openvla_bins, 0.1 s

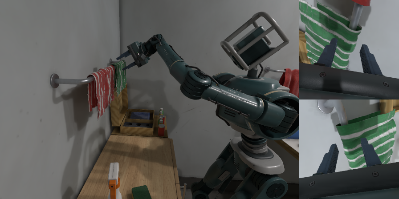R -126 -239 1045, -88 44 17, 47 85 24, 46. L -137 -181 860, -86 37 36, -47 -85 -25, 46. Base. Camera 585, 3 -95 -30

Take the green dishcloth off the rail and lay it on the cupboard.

123 130 128 129 128 129 106 123 130 130 128 128 128 108 128 128 128
